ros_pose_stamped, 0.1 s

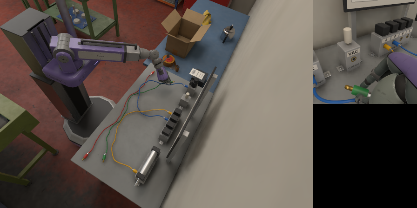R 671 260 101, 48 29 -83, 49 -87 -2, 0, tips 15 39 121, 16 64 122, 7 32 71, -8 28 65, -17 31 56. Base. Camera 811 -568 1126, -13 50 -86, 91 40 10
pose: {position: {x: 0.6710, y: 0.2596, z: 0.1014}, orientation: {x: -0.925, y: -0.240, z: -0.283, w: 0.085}}
gripper: {position: 0.0000}
thumb: {thumb_x: 0.0151, thumb_y: 0.0386, thumb_z: 0.1206}
index: {index_x: 0.0159, index_y: 0.0641, index_z: 0.1224}
middle: {middle_x: 0.0069, middle_y: 0.0321, middle_z: 0.0711}
ring: {ring_x: -0.0081, ring_y: 0.0280, ring_z: 0.0648}
little: {little_x: -0.0168, little_y: 0.0306, little_z: 0.0561}
base: {forward: 0.0000, left: 0.0000, turn_left: 0.000}

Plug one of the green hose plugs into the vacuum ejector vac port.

pose: {position: {x: 0.6870, y: 0.2378, z: 0.1014}, orientation: {x: -0.942, y: -0.160, z: -0.290, w: 0.056}}
thumb: {thumb_x: 0.0171, thumb_y: 0.0552, thumb_z: 0.1128}
index: {index_x: 0.0182, index_y: 0.0468, index_z: 0.1176}
middle: {middle_x: 0.0068, middle_y: 0.0318, middle_z: 0.0714}
ring: {ring_x: -0.0082, ring_y: 0.0282, ring_z: 0.0641}
little: {little_x: -0.0164, little_y: 0.0305, little_z: 0.0571}
base: {forward: -0.0001, left: 0.0000, turn_left: 0.000}
